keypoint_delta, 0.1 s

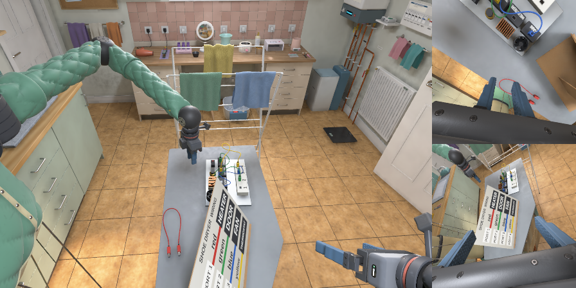R 263 478 260, -32 64 70, 94 31 14, 110. L -98 730 800, -1 100 -1, 47 0 -88, 30. Base. Camera 1837, 0 63 78, 100 -1 0

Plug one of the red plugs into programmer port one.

R499500500501500500501500500 L487515466479498486469498469 B500500500
